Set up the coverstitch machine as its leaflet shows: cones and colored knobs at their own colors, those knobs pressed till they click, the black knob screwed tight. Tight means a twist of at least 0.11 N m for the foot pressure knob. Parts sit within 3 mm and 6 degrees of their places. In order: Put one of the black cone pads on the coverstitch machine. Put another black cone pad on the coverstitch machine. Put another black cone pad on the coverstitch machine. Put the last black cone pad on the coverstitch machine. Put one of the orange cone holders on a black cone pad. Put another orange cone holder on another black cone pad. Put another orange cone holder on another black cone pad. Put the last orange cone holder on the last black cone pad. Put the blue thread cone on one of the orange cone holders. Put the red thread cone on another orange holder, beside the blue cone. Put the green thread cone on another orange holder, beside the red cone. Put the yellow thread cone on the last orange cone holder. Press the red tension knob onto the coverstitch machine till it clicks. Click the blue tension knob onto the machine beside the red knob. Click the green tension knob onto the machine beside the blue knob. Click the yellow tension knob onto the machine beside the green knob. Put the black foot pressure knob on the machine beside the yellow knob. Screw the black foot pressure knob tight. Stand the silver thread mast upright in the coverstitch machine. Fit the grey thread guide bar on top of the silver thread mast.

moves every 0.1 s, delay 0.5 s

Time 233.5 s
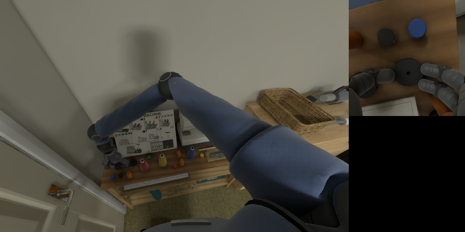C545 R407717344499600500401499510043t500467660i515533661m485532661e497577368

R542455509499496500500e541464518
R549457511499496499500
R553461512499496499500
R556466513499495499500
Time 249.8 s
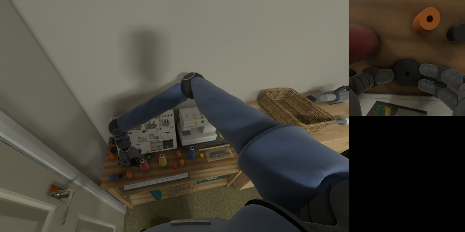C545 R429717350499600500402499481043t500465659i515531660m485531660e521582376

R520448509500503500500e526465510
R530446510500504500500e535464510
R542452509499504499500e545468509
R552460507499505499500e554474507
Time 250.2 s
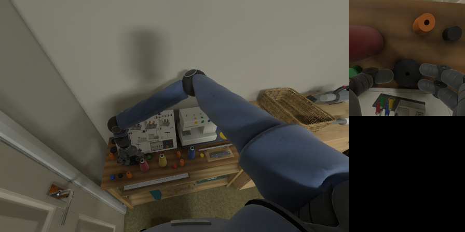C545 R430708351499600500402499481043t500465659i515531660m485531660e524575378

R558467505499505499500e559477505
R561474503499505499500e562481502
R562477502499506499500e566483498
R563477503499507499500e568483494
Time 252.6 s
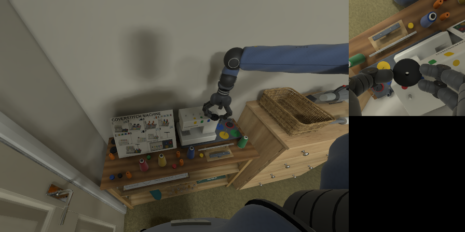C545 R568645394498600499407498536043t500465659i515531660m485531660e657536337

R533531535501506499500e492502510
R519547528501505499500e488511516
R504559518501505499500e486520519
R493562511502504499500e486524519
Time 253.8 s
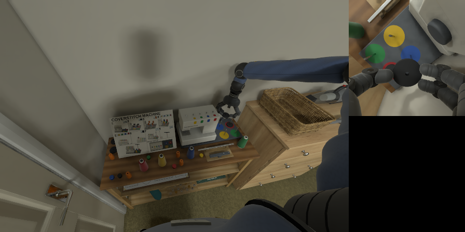C545 R598680425499600499416500554043t500465659i515531660m485531660e652546343

hold
hold
R499499499
R498502498
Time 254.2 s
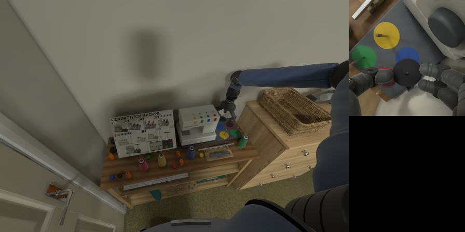C545 R595690426499600500417499555043t500465659i515531660m485531660e649553346

R498503498
R498503498
R499503498
R499504498
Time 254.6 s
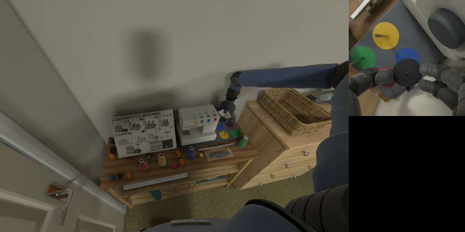C545 R595690426499600501417499555043t500465659i515531660m485531660e649553346

R499504499
R499502499
hold
hold
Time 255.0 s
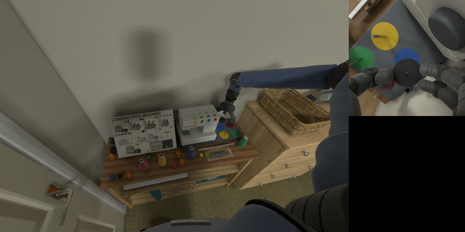C545 R595693426499600501417499555043t500465659i515531660m485531660e649554346

R500507499
R500516499
R499522499e491512508
R499524499500500500500e490511508
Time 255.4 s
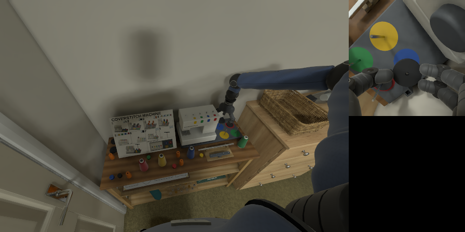C545 R595694426499600501417499555043t500465659i515531660m485531660e648555347

R499523498
R499519498
R499514498
R499510499
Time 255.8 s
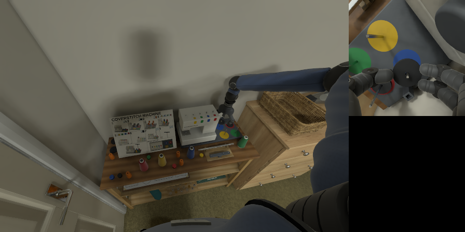C545 R595701426499600500417499555043t500465659i515531660m485531660e647558348

R500505499
hold
R499498499
hold
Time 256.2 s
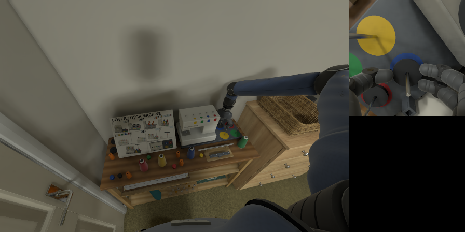C545 R595710426499600500417499555043t500465659i515531660m485531660e645561350

Rt500504498i500497499m500497499
Rt500501500i500499500m500499500
R499496499t500499501i500501500m500501500
R499487499
R499475499
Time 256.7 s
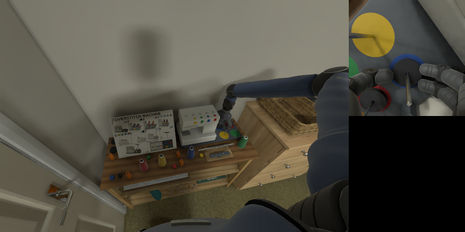C545 R595712426499600500417499555043t500465659i515531660m485531660e644563350

R500462498t500500499i500503500m500503500e506484497
R501452498e508479495
R504442498499501501500e513477490
R507438497e515476487
R509439496499500501500e514477486
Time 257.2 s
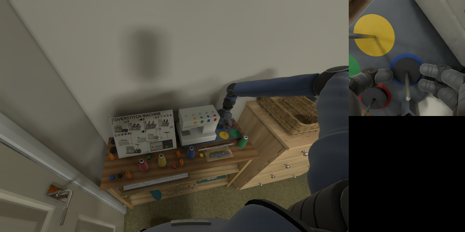C545 R595709426499600501417499555045t500464659i515532660m485532660e644562349

R508441496499498501500
R505442494498494501500
R500439492497491500500
R485442486498489499500e500477497
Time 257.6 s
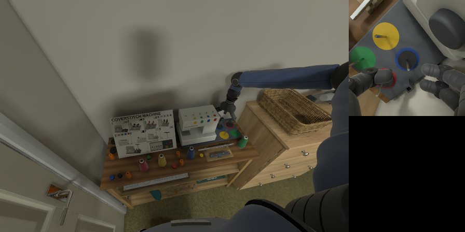C545 R596688425498600501417498556047t500464658i515534660m485534660e650553345

R469451479498487498500
R454466473498485497500
R444481470498485497500e481486518
R440494470499484497500e473479523
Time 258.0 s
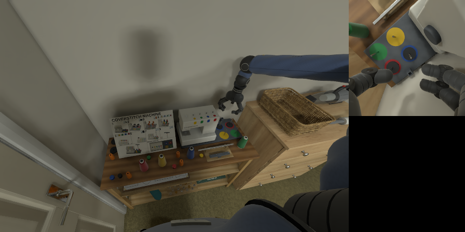C545 R598660423496600500413496549047t500464658i515534660m485535660e658542337

R439500470499483496500e469479526
R440503469500482496500e466488528
R441504469500482497500e462485528
R443504470501482497500e459480527
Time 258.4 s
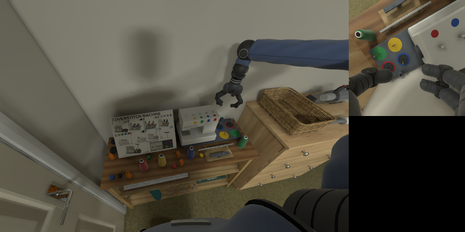C545 R585646415499600498406499533047t500464658i515534660m485535660e656535338

R444503471501482497500e457484527
R443503471501481497500e453491528
R442505470502481497500e450495528
R442504471503481497500e446497527
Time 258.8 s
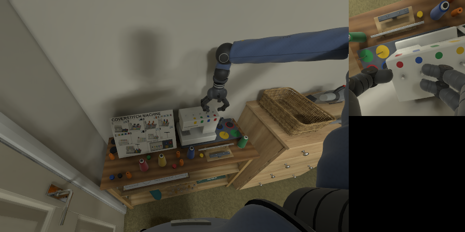C545 R560646403505600499401505509047t500464658i515534660m485535660e644527348

R443504472503480497500e444497525
R442504473504480497500e439496523
R440504473505480497500
R438505475506479496500
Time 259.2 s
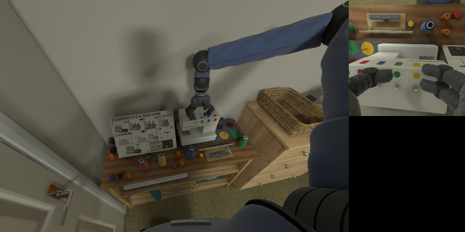C545 R533649389511599505403512478047t500464658i515534660m485535660e618519363

R437505478506479496500e424501516
R436506482506479497500e425502511
R436506485507480497500e425502506
R436506488507480497500e425504501
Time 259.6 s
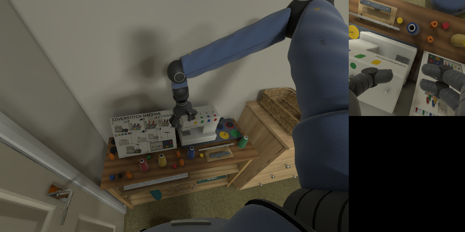C545 R509651379513598514414519452047t500464658i515534660m485535660e591516374

R435506490507480496500e428505498
R435506492507480496500e428505493
R435506493508481496500
R435506493508481496500
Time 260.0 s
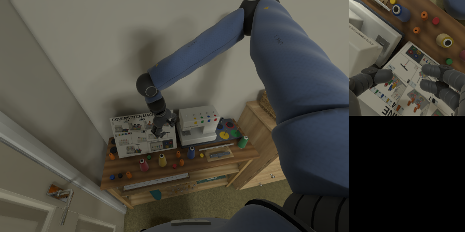C545 R486654372513596526432528432047t500464658i515534660m485535660e565516378

R435506492507482496500
R436505493507482497500e440508480
R436506494508483497500e443507478
R436508496507484497500e447512478
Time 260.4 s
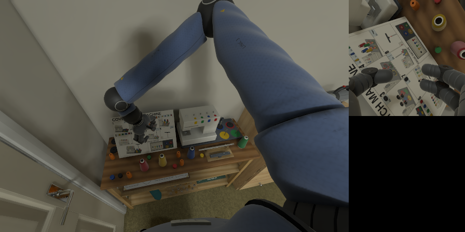C545 R455657369509591540459540418047t500464658i515534660m485535660e524518376

R437512499506485497500e453516479
R440519505505485498500e461520482
R446525511504486499500e471528488
R458526516503489499500e487535498
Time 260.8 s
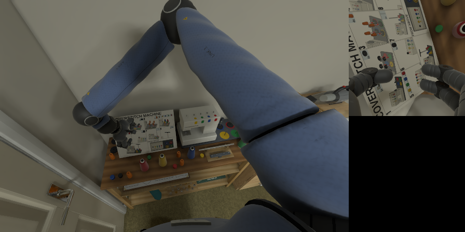C545 R431659367504587549481549415047t500464658i515534660m485535660e503520370

R469526518502492500500e501544507
R479527519501493501500e511546512
R485526520500494502500e515544514
R490522518500495502500
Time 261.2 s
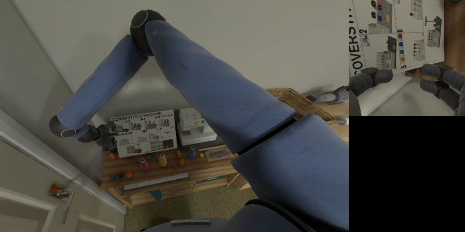C545 R404666368497583556503556417047t500464658i515534660m485535660e482526360

R495516514e518535512
R498508507501498501500e515528509
hold
hold
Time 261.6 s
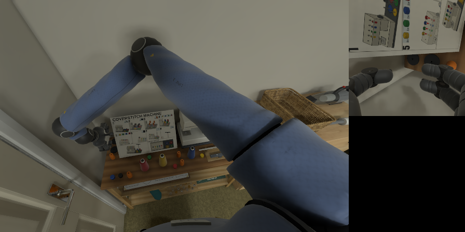C545 R390679376491582556514557419047t500464658i515534660m485535660e479547361

R501499500
hold
hold
R501499500
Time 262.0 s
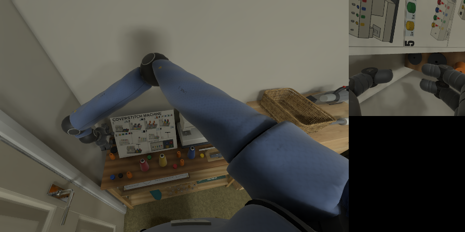C545 R388684380489582556517557420047t500464658i515534660m485535660e483556363

R502500500
hold
hold
hold
R501498499
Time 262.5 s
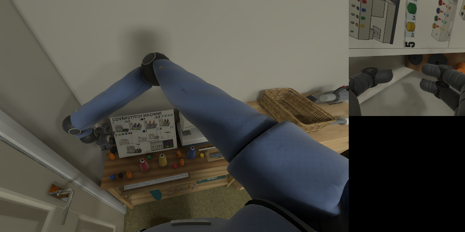C545 R388684380489582556516558420047t500464658i515534660m485535660e484556364

R503498499
R505498500
R506499500
R506499500
R506499500
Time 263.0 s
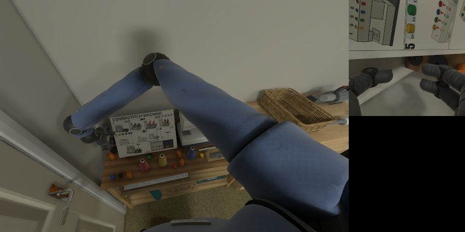C545 R389685381489582556516558420047t500464658i515534660m485535660e484556364

R506498501
R506498501
R506499500
R506499500
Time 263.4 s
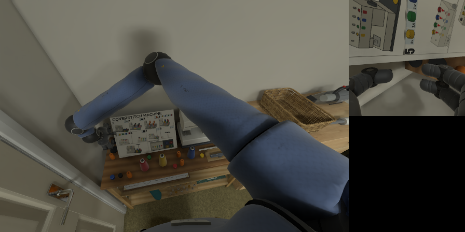C545 R390684381488582556516558420047t500464658i515534660m485535660e485556365

R505499500
R505499500
R505499500
R506499500
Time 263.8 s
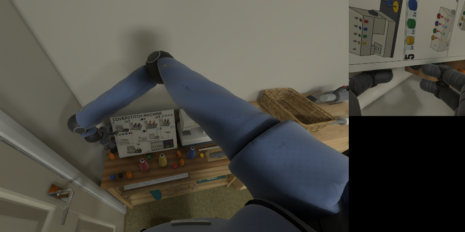C545 R393684381488582556516558420047t500464658i515534660m485535660e488555366

R506499500
R505499500
hold
hold
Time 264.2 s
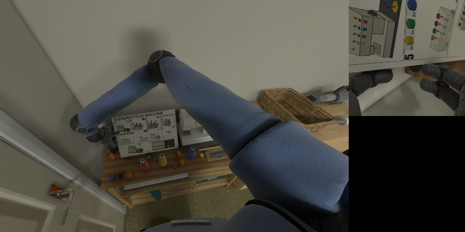C545 R395684382489582556516558420047t500464658i515534660m485535660e489555367

hold
hold
R500498499
hold
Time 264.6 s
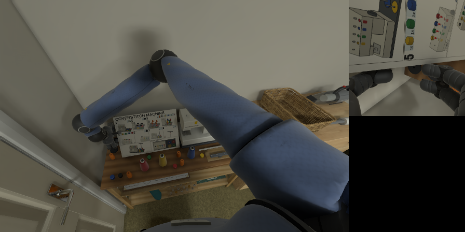C545 R397684382489582556516558420047t500464658i515534660m485535660e491555368

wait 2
R492502497496505500500t500499502i500502501m500501501
R485506494492511500500
R484511492488516500500i500501501
R487514492485520500500
R491514494483522501500
R493514495483522503500
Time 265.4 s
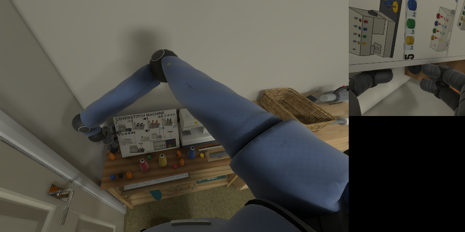C545 R397684382489582556516557419047t500464658i515534660m485535660e491555368

R495514495484522504500e499525496
R496515494484523504500e502524496
R495516494484523505500
R495518494486522506500
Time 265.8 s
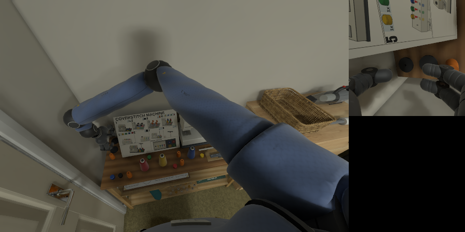C545 R391691379503593537489537408050t500463660i515536661m485535661e485566364

R496517493489519506500
R497514494492514505500
R499508496496507503500
R500502498
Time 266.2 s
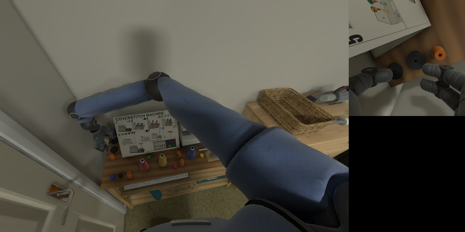C545 R389697376506599515460516410050t500463660i515536661m485535661e485574362

R500498499500500501500
hold
R501500500
R503507501
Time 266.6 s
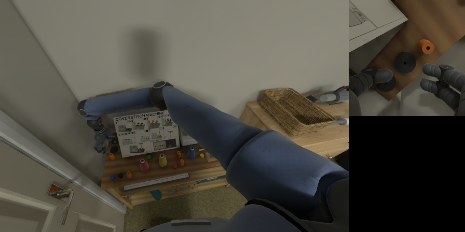C545 R387705373500600500438500421050t500463660i515536661m485535661e488585362

R505515503
R504520502
R502521500
R501518499
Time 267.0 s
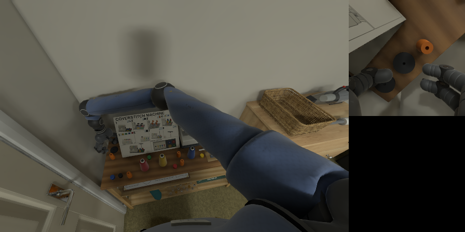C545 R387705373499600499438499422050t500463660i515536661m485535661e489586362

R500514499
R500507498
hold
hold
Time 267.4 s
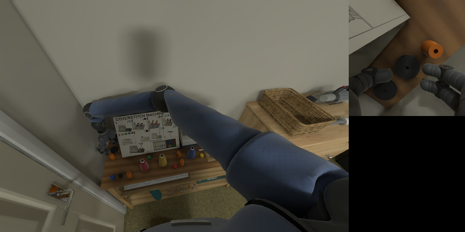C545 R388713375499600499438499422050t500463660i515536661m485535661e489591361

hold
Rt500504498i500495499m500496499
Rt500505498m500495499
hold
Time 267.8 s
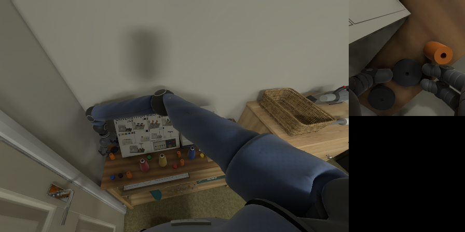C545 R388717375499600499438499422050t500463660i515536661m485535661e489593360

Rm500494500
Rt500504499i500498499m500498499
Rt500506498i500496498m500496498
Rt500509497i500495498m500495497
Rt500508497
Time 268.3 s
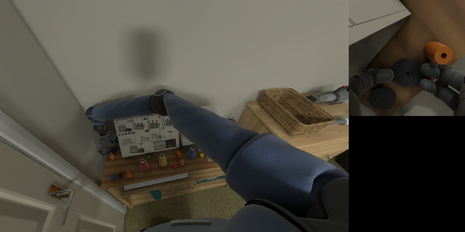C545 R388717375499600499438499422043t500466659i515532661m485533661e489593360

R500498499
R500491499
R500482499
R500471495500498500500
R500463490500495500500
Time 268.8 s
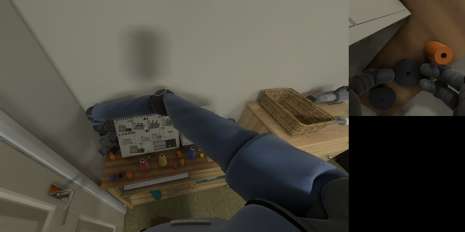C545 R388717375499600499438499422043t500467659i515533660m485533661e489593360

R500460483500490500500e503475509
R500462476501487500500e498467508
R501464471501487499500e496462506
R505464469500489499500e500456507
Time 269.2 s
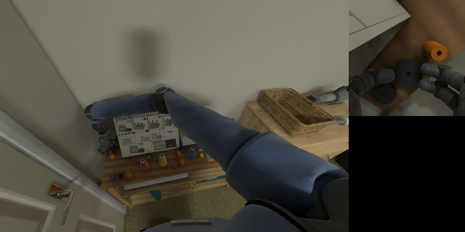C545 R388710374499600499439499421043t500467659i515533660m485533661e490589362

R521468470500492500500e513460513
R538472473500494500500e527467517
R554481480499498500500e540468520
R562488487499502500500e547475520
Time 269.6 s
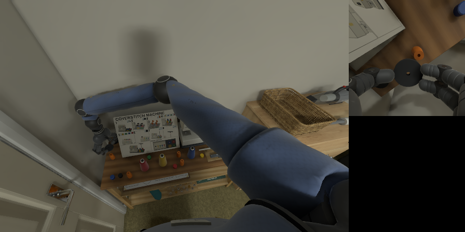C545 R388694365499600501452500412043t500467659i515533660m485533661e492576366

R567496492499505499500e555490520
R568499496499507499500e560500518
R568502497498506499500e561504515
R567499498498505500500e563499513
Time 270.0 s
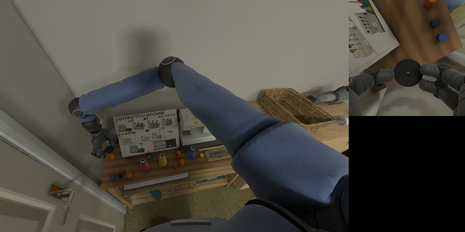C545 R403683354498600502460502408043t500467659i515533660m485533661e502559373

R567502497499504499500e561501509
R567502497499503499500e562502506
R566499498e564498503
R567503497499502500500
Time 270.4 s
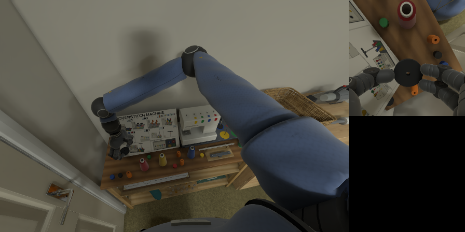C545 R427682352498600503454501411043t500467659i515532660m485533661e520556379

R566501498500503500500e569499497
R565503498500504499500e565498494
R559501499499504499500e562497491
R553500500499504499500e562505488
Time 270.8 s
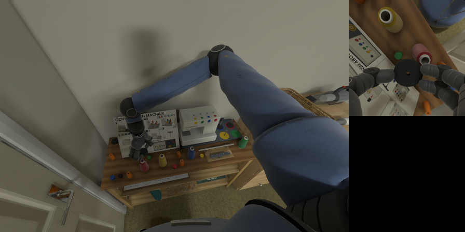C545 R459683351498600501449500414043t500467659i515532660m485533661e554556383

R553501502500505499500e564510484
R559500505500505500500e572505477
R563499510500504500500e576498472
R565500513500503499500e573497468
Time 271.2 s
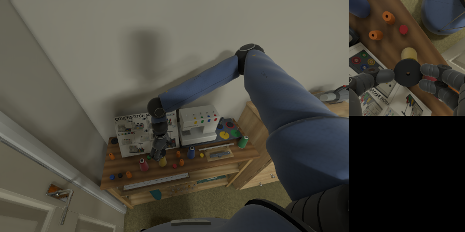C545 R487684351497600501445499417043t500467659i515532660m485533661e581555381

R564500517500503499500e570496464
R561500521500503499500e565496462
R560501524500503499500e561496461
R559501526500503499500e554495461
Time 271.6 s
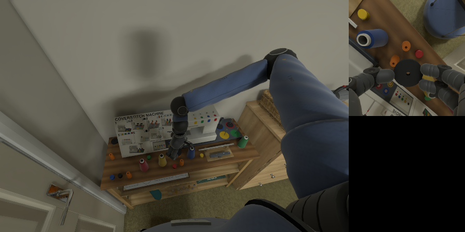C545 R508684352497600501440499420043t500467659i515533660m485533661e603557375

R559501528500504499500e547496461
R559501528500505499500e544498462
R559501529501505499500e539499463
R558500528501504499500e533498466
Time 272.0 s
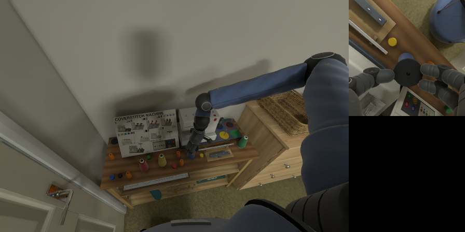C545 R538685362497600501436499423043t500467659i515533660m485533661e637554356

R558500528501503498500e527499470
R558500529500503498500e522500474
R558500530e518500477
R558501530500502499500e516500481
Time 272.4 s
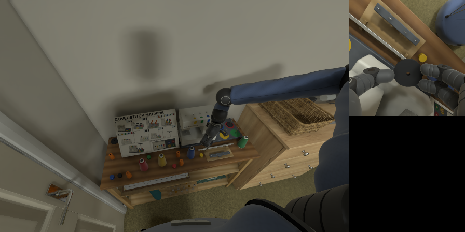C545 R564686375497600501431499427043t500467659i515533660m485533661e656553340

R556502529501502499500e512501484
R553503529500502499500e506502491
R547504528500502499500e502501498
R538504525500503499500
